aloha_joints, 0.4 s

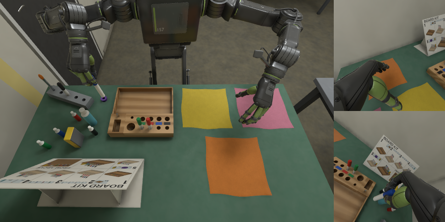R joints 78 78 -50 129 74 -90 51, 409 -315 276, 3 0 -100, 100 -6 3, 9, tips 15 34 124, 23 55 125, 6 60 126, -10 43 56, -22 42 51. L joints 76 68 -69 101 -88 54 -147, 522 256 203, -5 -46 -89, -99 11 0, 96, tips 15 12 123, 21 -106 124, 4 -106 125, -13 -107 122, -28 -104 102. Torso joints 397. Base. Camera 858 -33 760, -51 0 -86, 4 100 -2
[1.324, 1.193, -1.210, 1.771, -1.542, 0.935, -2.562, 1.00, 0.015, 0.012, 0.123, 0.021, -0.106, 0.124, 0.004, -0.106, 0.125, -0.013, -0.107, 0.122, -0.028, -0.104, 0.102, 1.356, 1.358, -0.876, 2.250, 1.300, -1.565, 0.883, 0.09, 0.015, 0.034, 0.124, 0.023, 0.055, 0.125, 0.006, 0.060, 0.126, -0.010, 0.043, 0.056, -0.022, 0.042, 0.051, 0.397, 0.000, 0.000, 0.000]

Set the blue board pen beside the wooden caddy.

[1.326, 1.195, -1.209, 1.773, -1.540, 0.938, -2.561, 1.00, 0.015, 0.012, 0.123, 0.021, -0.106, 0.124, 0.004, -0.106, 0.125, -0.013, -0.107, 0.122, -0.028, -0.104, 0.102, 1.453, 1.019, -0.988, 2.177, 1.162, -1.720, 1.062, 0.00, 0.015, 0.047, 0.119, 0.022, 0.050, 0.124, 0.005, 0.052, 0.122, -0.011, 0.043, 0.055, -0.022, 0.042, 0.051, 0.395, 0.000, 0.000, 0.000]
